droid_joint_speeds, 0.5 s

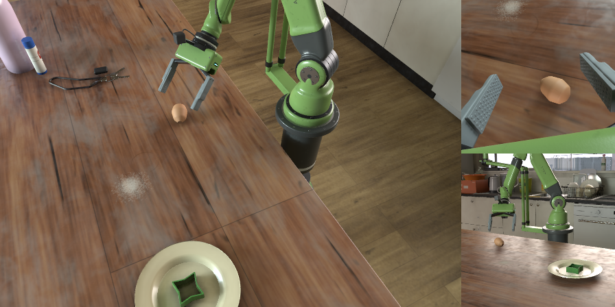R joints 57 21 136 60 59 14, 304 -150 982, 66 34 -66, 46 -89 -1, 104. Camera 489 561 1598, -28 -59 -76, -91 42 0

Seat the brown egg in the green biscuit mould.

[0.09, 0.15, -0.08, -0.05, -0.01, -0.10, 0.00]
